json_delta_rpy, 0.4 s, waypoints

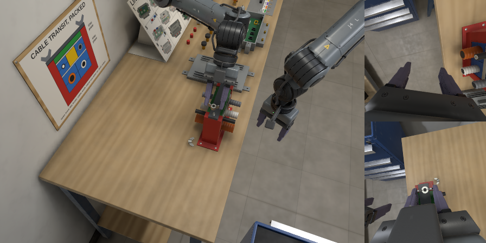R 474 -42 202, 50 -9 -86, -18 -98 0, 38. L 490 151 121, 0 0 -100, -58 -81 0, 70. Base. Camera 1047 -57 894, -57 -9 -81, -15 99 0

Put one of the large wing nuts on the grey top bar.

{"right": {"position": {"x": 4.3, "y": 6.8, "z": -9.2}, "rotation": {"roll": -0.7, "pitch": -4.4, "yaw": -1.0}, "grip": 0.34}, "left": {"position": {"x": -0.2, "y": -0.4, "z": -0.2}, "rotation": {"roll": -0.1, "pitch": 0.0, "yaw": 0.0}}}
